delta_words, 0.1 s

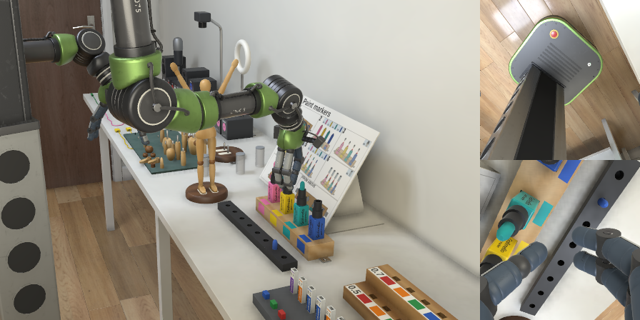R 125 526 1307, -1 100 -1, -51 -2 -86, 20, tips 0 -19 146, 12 18 147, -12 18 147. L -309 454 1424, 0 100 0, 96 0 -28, 126, tips 0 75 145, 12 -74 147, -12 -74 147. Base. Camera 697, 0 34 94, 100 -1 0

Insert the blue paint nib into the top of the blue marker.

R left 28 down 40 near 39 cw 5 open 1t500499500i500500500m500500500 L right 0 B500500500
